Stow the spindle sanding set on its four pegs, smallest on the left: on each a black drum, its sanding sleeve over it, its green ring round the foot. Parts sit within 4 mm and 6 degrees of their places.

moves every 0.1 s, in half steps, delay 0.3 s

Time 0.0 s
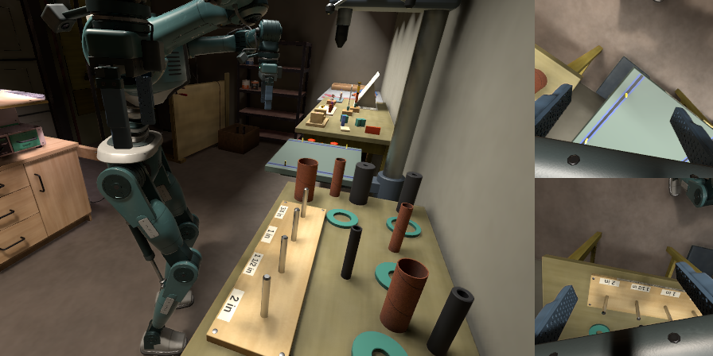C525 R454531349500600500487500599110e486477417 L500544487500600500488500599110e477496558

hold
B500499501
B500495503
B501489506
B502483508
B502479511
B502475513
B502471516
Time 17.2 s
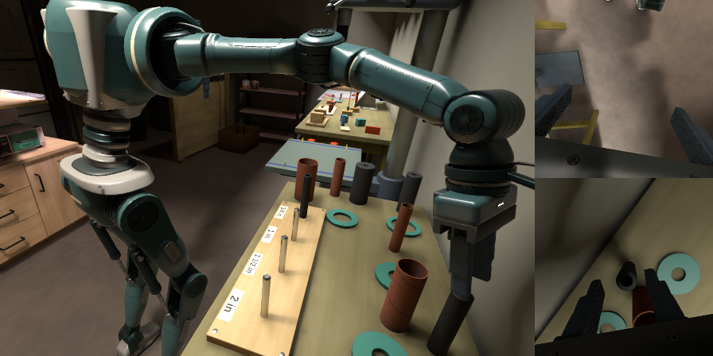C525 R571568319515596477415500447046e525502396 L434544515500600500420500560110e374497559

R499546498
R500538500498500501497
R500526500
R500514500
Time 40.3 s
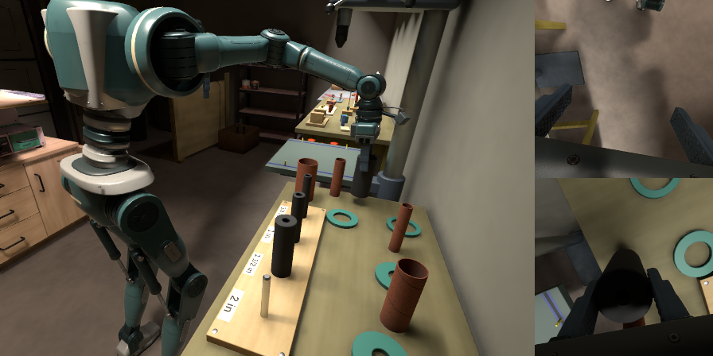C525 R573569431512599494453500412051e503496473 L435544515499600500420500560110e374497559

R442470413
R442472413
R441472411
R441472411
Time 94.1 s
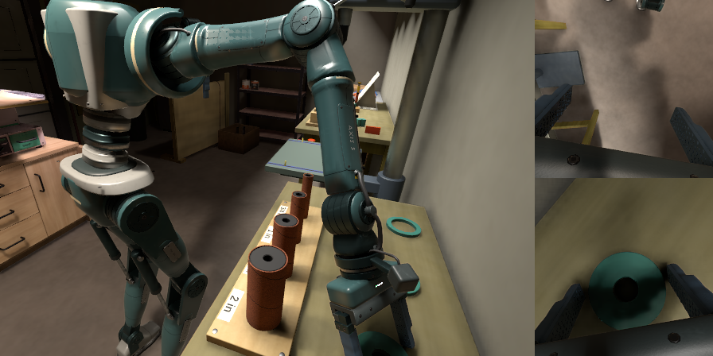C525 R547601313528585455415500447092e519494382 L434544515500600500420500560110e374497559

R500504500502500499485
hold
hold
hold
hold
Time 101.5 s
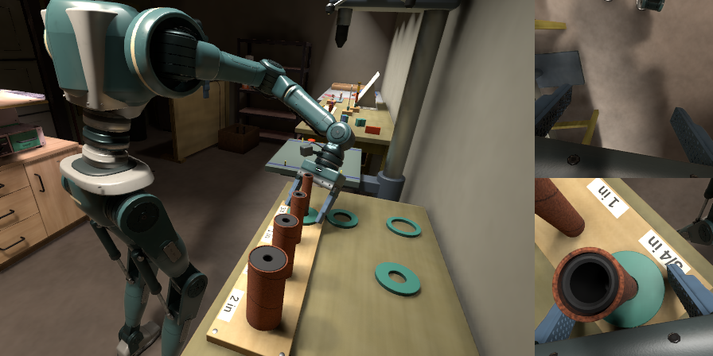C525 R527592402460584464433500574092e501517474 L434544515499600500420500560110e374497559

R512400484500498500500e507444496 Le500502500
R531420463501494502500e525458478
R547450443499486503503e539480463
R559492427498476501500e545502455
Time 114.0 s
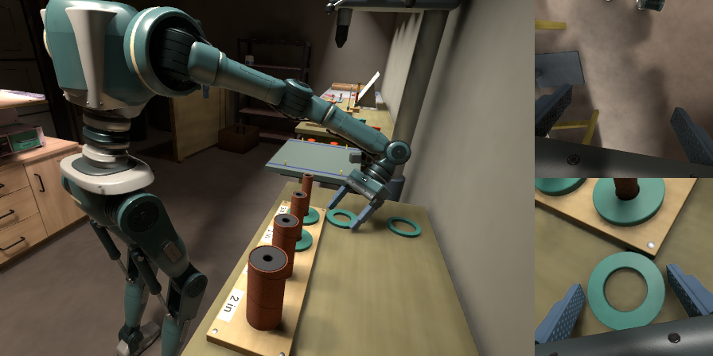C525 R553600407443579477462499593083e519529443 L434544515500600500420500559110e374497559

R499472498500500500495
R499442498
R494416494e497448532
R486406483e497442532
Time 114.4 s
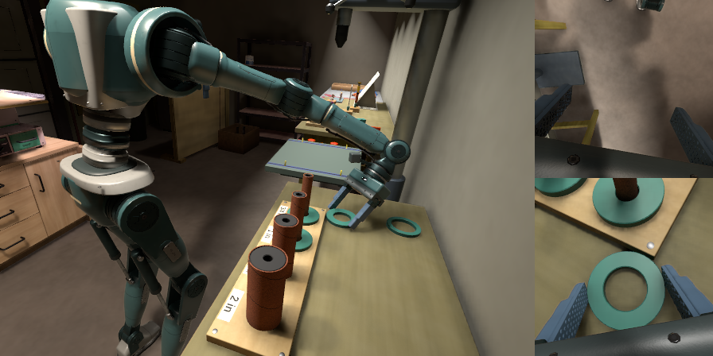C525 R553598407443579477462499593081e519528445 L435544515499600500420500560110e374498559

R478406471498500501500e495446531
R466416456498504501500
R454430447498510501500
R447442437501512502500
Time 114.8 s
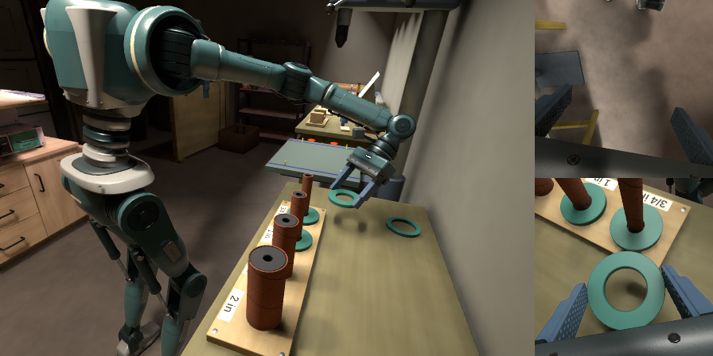C525 R551581404443579477462499592081e519519450 L434544515500600500420500560110e374497559

R443456430501512502500
R441466424500512500500
R438468423498512501500
R438470423498512501500
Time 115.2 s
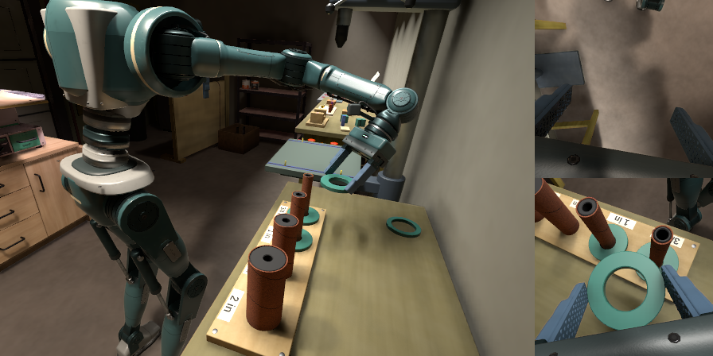C525 R540566390441579482469499595081e519510452 L434544515499600500420500560110e374497559

R439470425500510500500e518482463
R439472425500512500500
R437476425500516500500
R439492425498514501500
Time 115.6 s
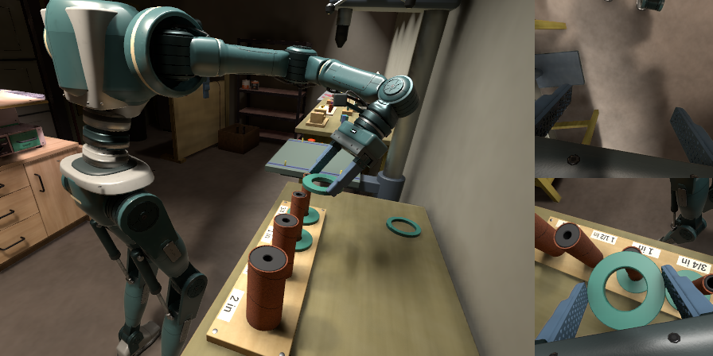C525 R528560375440579486477500597081e521509448 L434544515500600500420500560110e374497559

R445514429498508501500
R459532448
R477542472
R493536490500500500500
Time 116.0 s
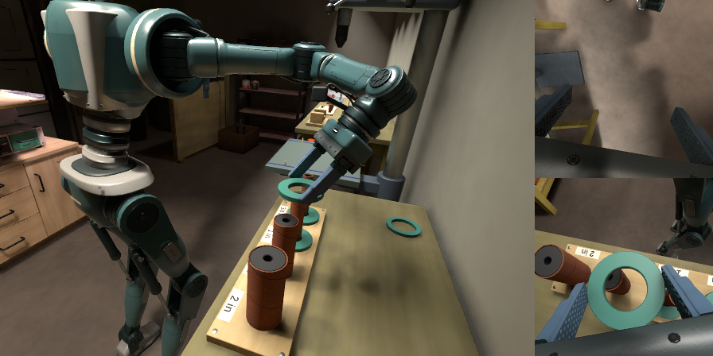C525 R513558357439579492487500599081e526507434 L434544515500600500420500560110e374498559

R499518498
hold
hold
R500500500
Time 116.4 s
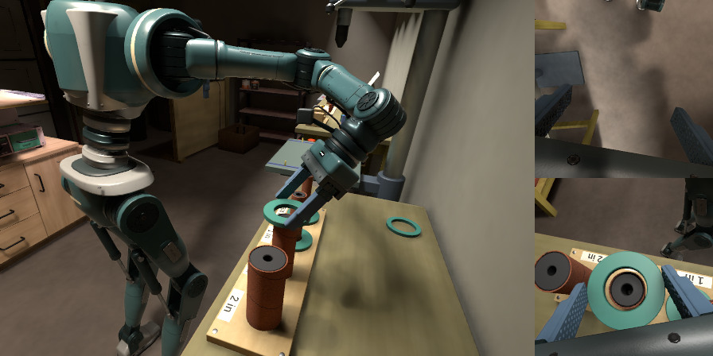C525 R510564353439579492488500599081e526510431 L434544515500600500420500560110e374498559

R500504500501500504500
R500508500
R500510500501500504500
R500510500
R500514500
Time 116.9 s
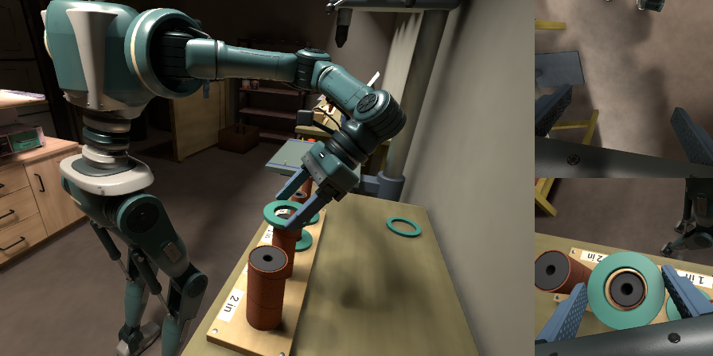C525 R510565354438578493488499599081e526511430 L434544515500600500420500560110e374498559

R500520500
R501532497
R502546499
R500562500
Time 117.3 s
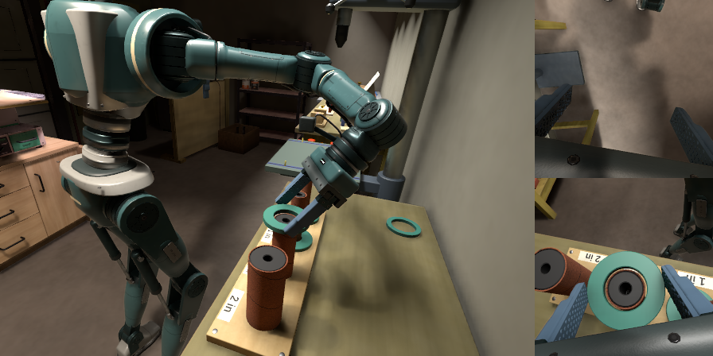C525 R510568354437577493488499599081e526512429 L434544515500600500420500560110e374498559

R500576500
R500584500
R500584500
R500562500
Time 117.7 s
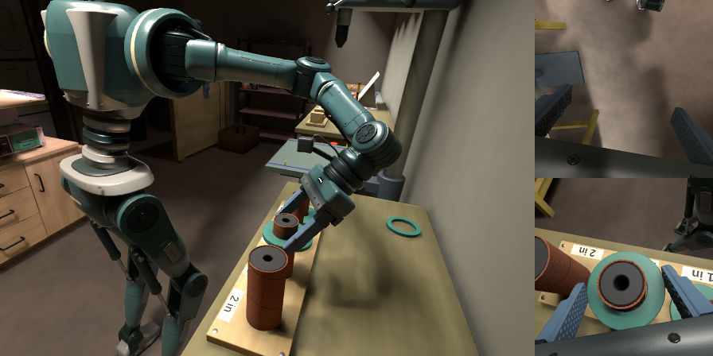C525 R510579353437577493488499599081e526517427 L434544515500600500420500560110e374498559

R500538500
R500518500
R500510500
hold
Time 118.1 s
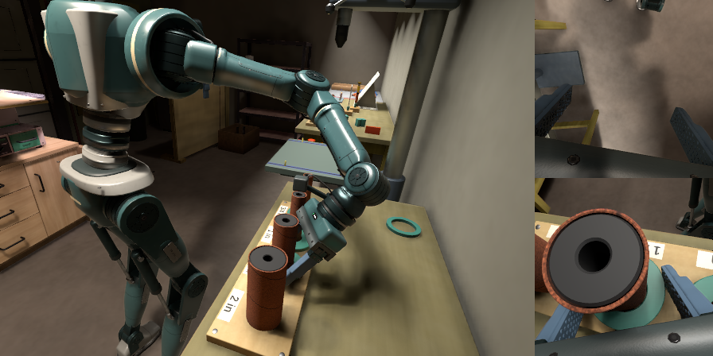C525 R510594353437577493488499599081e526523425 L434544515500600500420500560110e374498559

hold
R500502500500500500500
hold
hold
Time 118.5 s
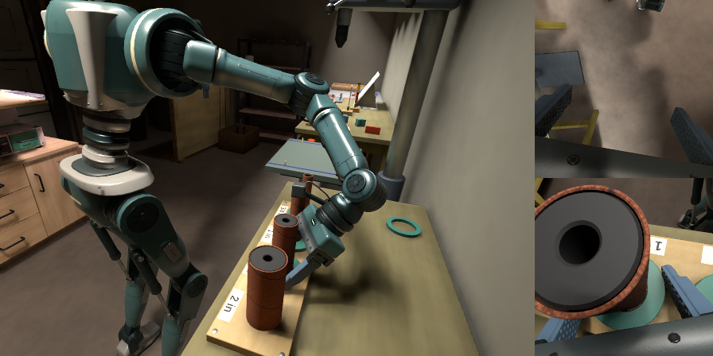C525 R510596353437578493488500599081e525524424 L434544515500600500420500560110e374498559

hold
R502502499500500500510
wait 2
R499502504
R499500504
R504482505502500499500
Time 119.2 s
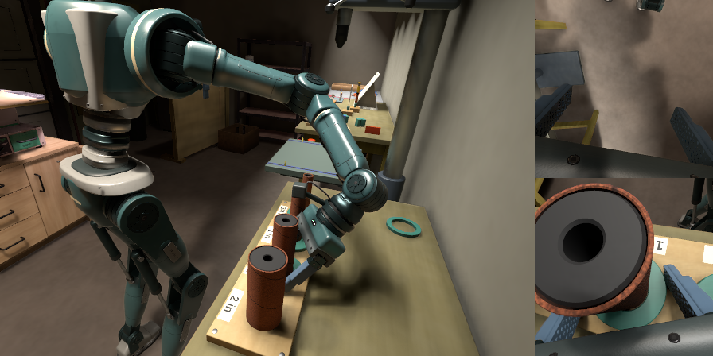C525 R510596353437577492488500599091e525524424 L434544515500600500420500560110e374498559

R512458505
R509428503
R504404501
R505392503
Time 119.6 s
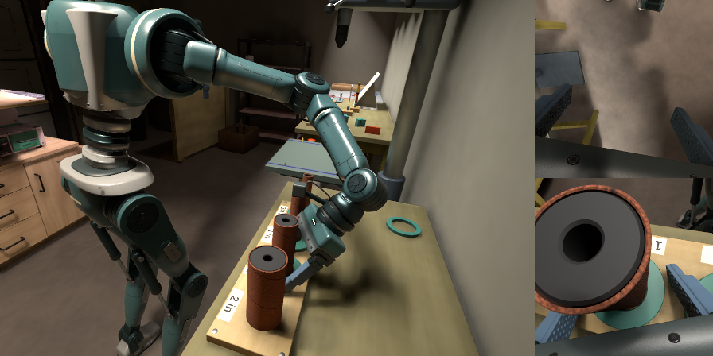C525 R510595353437578493488499599091e525523424 L434544515499600500420500560110e374498559

R508392506
R521408514501496502500
R534426521501490502500
R541454523499478503500
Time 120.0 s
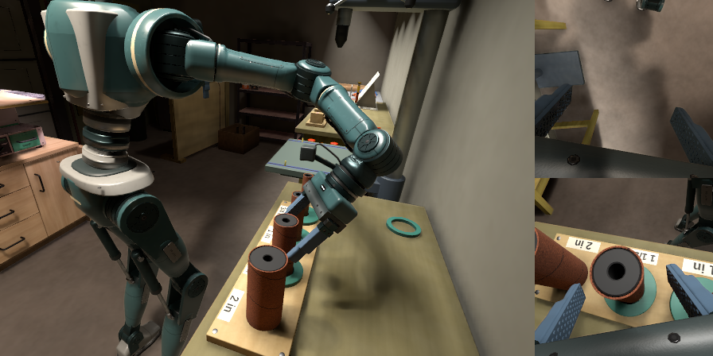C525 R512576354438578493488499599091e526515428 L434544515499600500420500560110e374498559

R538478520499468503500
R538494520500464500500
R541502519500464500500
R547510523498462501500
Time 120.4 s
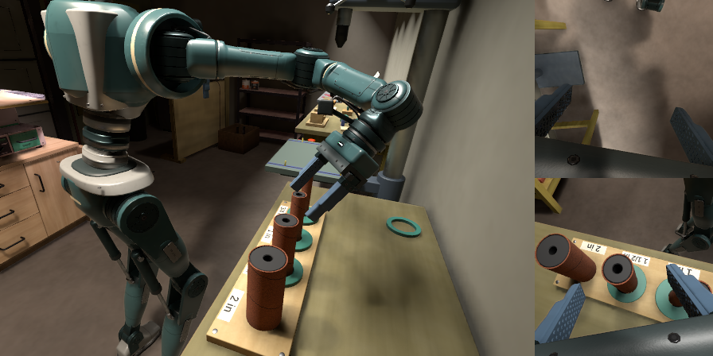C525 R518560358438577487479499598091e525509435 L434544515499600500420500560110e374498559

R553516528499462503500
R555520529501462502500
R557520528500462500500e483506534
R558522530500462500500e486504529
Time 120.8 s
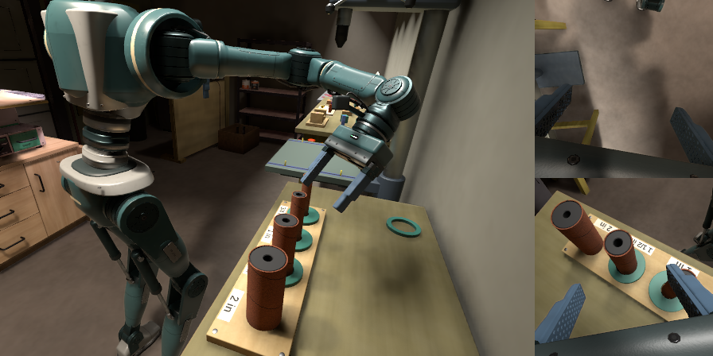C525 R529560363444577468450500586091e522511446 L434544515500600500420500560110e374498559

R558522532500462500500
R558522532500462500500
R558522532498464501500
R558522532498464501500
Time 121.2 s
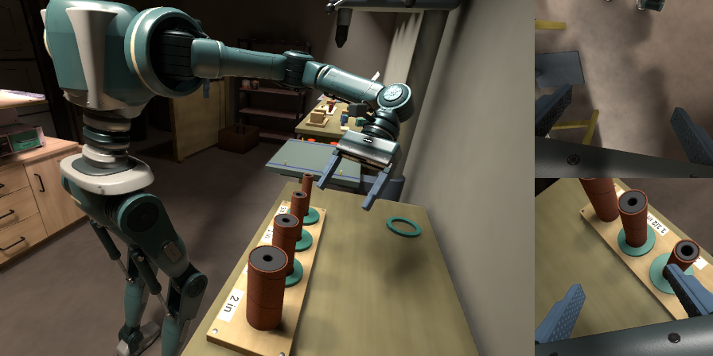C525 R541565369455576454427499569091e518512453 L434544515499600500420500560110e374498559

R561522534500462500503
R561522534500462500500
R561522534499462498500
R560522532499462498500
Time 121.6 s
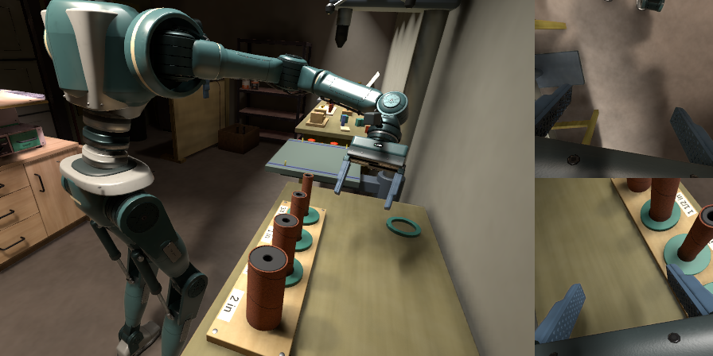C525 R554570376469576442411499546091e515515458 L434544515500600500420500560110e374498559

R559522534500462500503
R559522534500462500500
R559522534499462498500
R554520532497462499500
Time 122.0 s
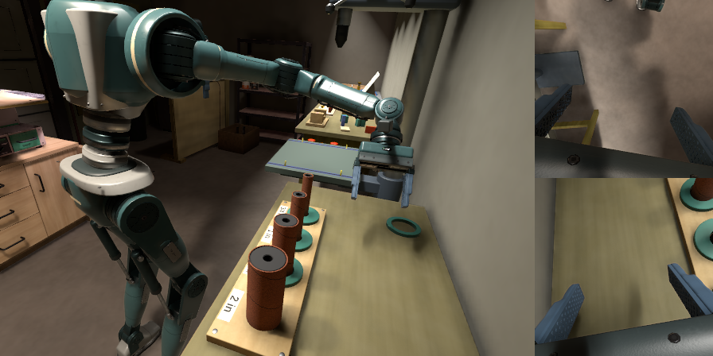C525 R567574384487576436402500519097e513518461 L434544515500600500420500560110e374498559

R549518529498462501503e497500505
R543514524500464500500
R538512522500464500500
R536514522499468498500
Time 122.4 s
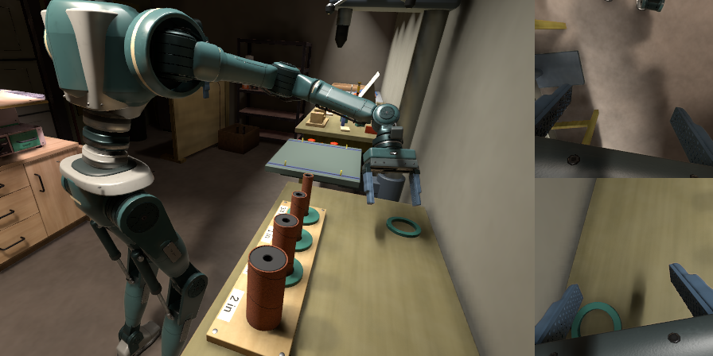C525 R579579391506575434400500490100e511520462 L434544515500600500420500560110e374498559

R534516523499474498500
R536518522500486500500
R537522524
R524516516
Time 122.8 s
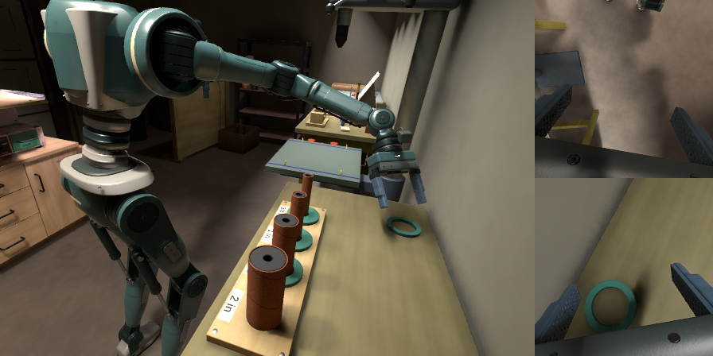C525 R588582396523574437406500466100e511520463 L434544515500600500420500560110e374498559

R508508506
hold
R500500500
hold
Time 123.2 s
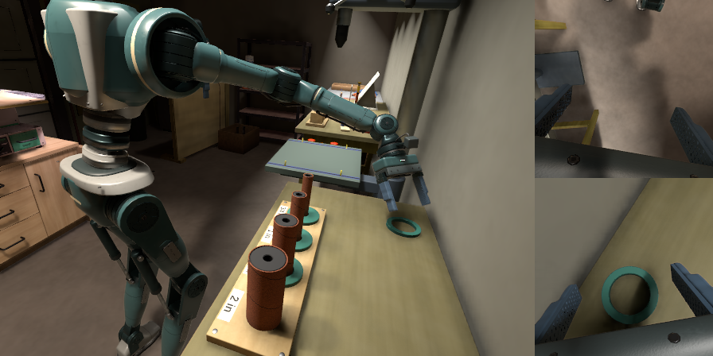C525 R594586400525574438407500462100e513523459 L435544515499600500420500560110e374498559

R501514497
R501532496500500500494
R499550496
R500558500500498500492
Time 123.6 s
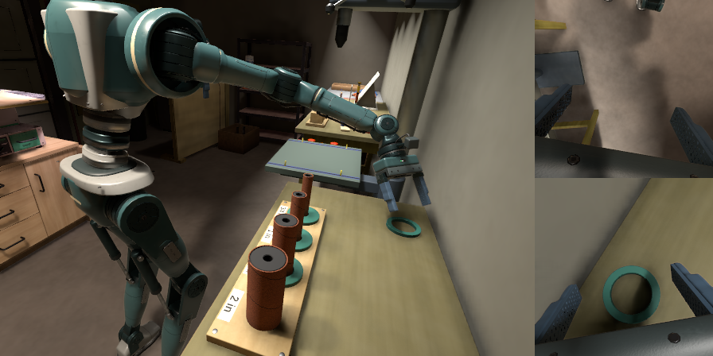C525 R594587400525575438407500463100e513524459 L434544515500600500420500560110e374498559

R500550500
R500538500
R500522500
R500510500
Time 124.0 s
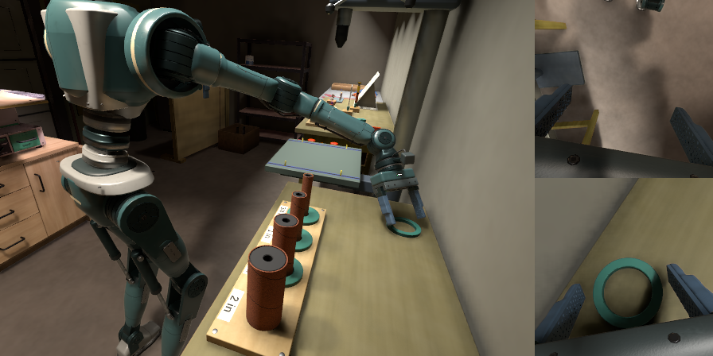C525 R594597399525574438407500462092e513531455 L434544515500600500420500560110e374498559

R500508500500500500485
hold
hold
hold
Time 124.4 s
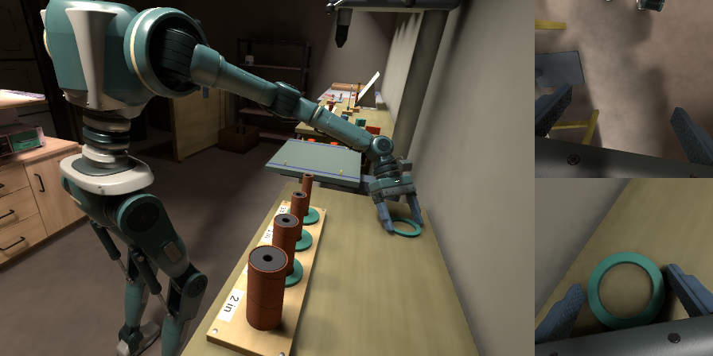C525 R594600399526574438407500462085e513533454 L434544515500600500420500560110e374498559

R502498499
R502478499
R497446497
R487418491
R477412480500504500500
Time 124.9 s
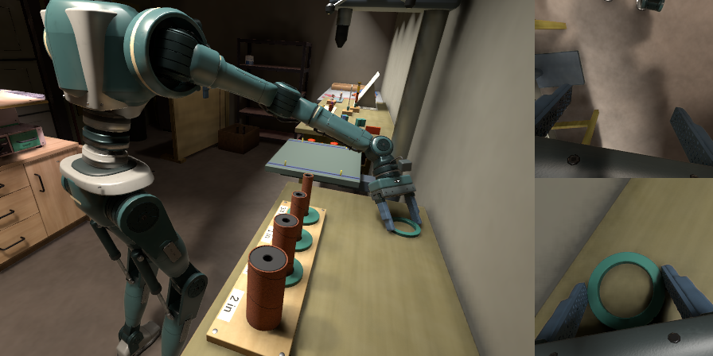C525 R594599399525574438407500462081e513531455 L434544515499600500420500560110e374498559

R468426470500514500500
R460448466500524500500
R458466467500530500500
R458476465498536501500
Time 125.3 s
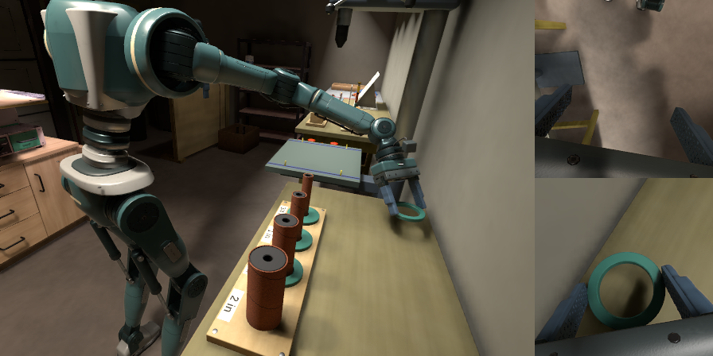C525 R591583396524575438407500464081e512520462 L434544515500600500420500559110e374498559

R450482459498538501500
R444486455500538500500e508488491
R439484452500538500500e511488488
R439484452501538502500
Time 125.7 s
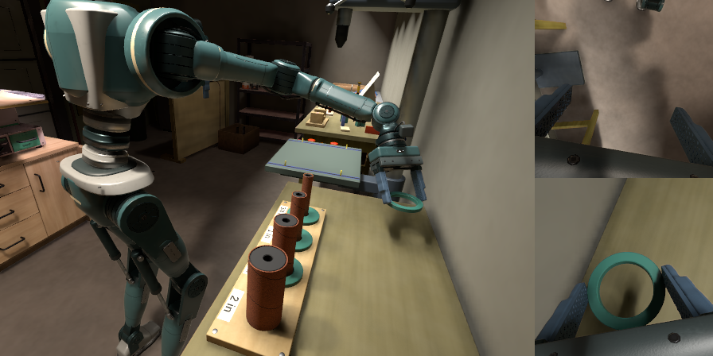C525 R583576390512574434401500483081e512518461 L434544515500600500420500560110e374498559

R438486450501536502500
R439486452500536500500
R437484452500538500500
R438484454500538500500
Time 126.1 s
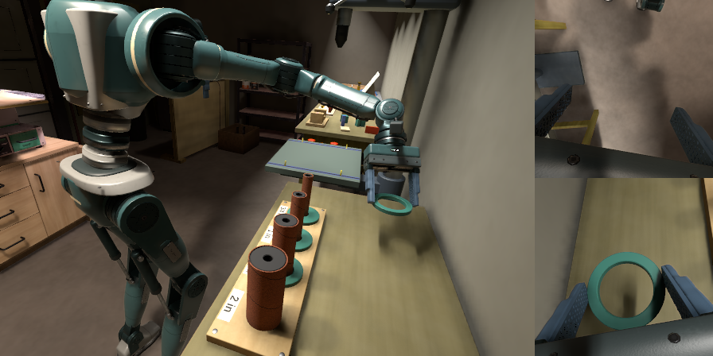C525 R568573378490575434401500515081e515516458 L434544515500600500420500560110e374498559

R437486452498536501500
R440486454498536501500
R440484454500538500500
R440484454500538500500
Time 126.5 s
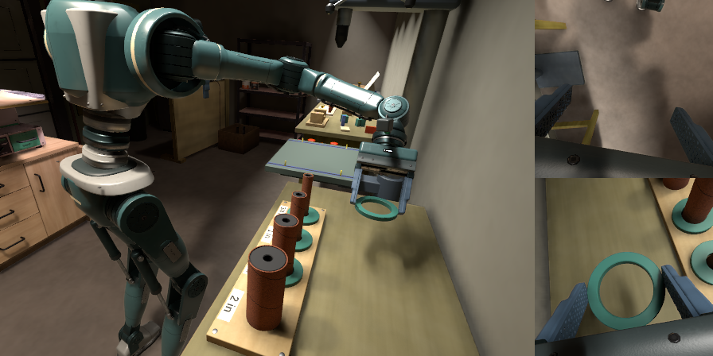C525 R555569368472575440409500542081e518516453 L434544515500600500420500560110e374498559

R440486454500536500500
R440486456501536502500
R438484456501536502500e518490450
R440484456500536500500e518486448
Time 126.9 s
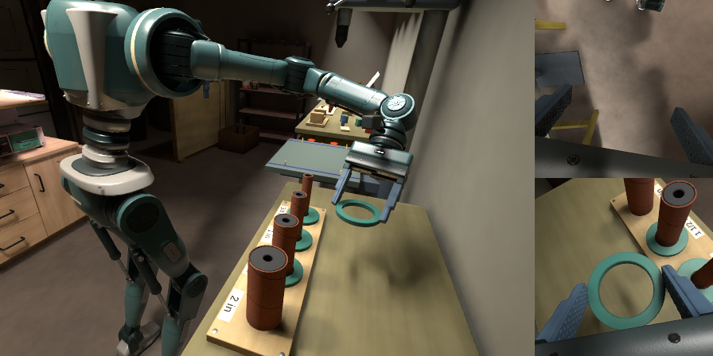C525 R542566358457575449424500565081e522515445 L434544515500600500420500560110e374498559

R440486456500538500500
R443486457498536501500
R443484457498536501500
R446486460500536500500
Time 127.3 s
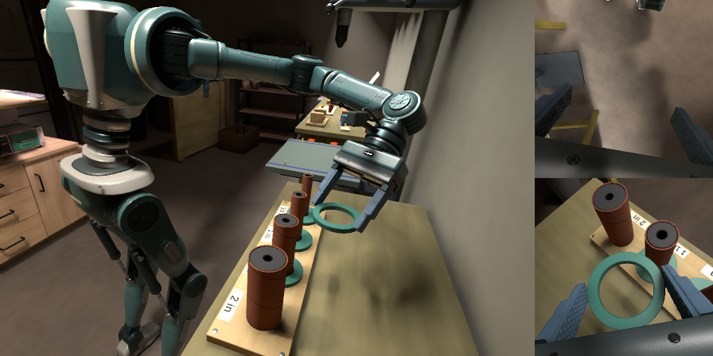C525 R530563349445575462442500581081e525513437 L434544515500600500420500560110e374498559

R451488465500538500500
R458492471500536500500
R466496477500536500500
R468500478500534500500
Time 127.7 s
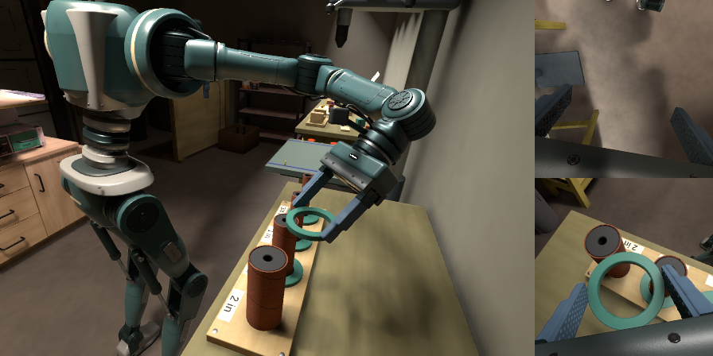C525 R517560340437574478467500594081e527513424 L434544515500600500420500560110e374498559

R461504470500524500500
R460514466500514500500
R469526474
R480530483
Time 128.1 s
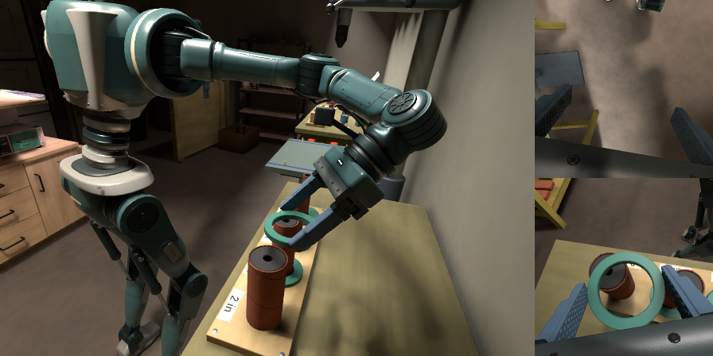C525 R508559334433574497496500600081e527512407 L434544515500600500420500560110e374498559

R491518492
hold
hold
hold
